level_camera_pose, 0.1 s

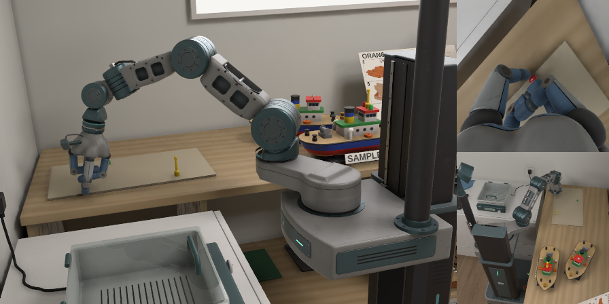R -422 530 1306, -24 97 -7, -27 0 96, 21, tips 0 -20 158, -23 0 97, 0 20 157, 14 0 131. Base. Camera 557, -1 32 95, 100 4 0
R395632577476597493473500596021t500500500i500500500m500500500r500500500 B500500500

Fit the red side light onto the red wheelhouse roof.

R395633576475597496473497596021t500501500i499500502r503500497
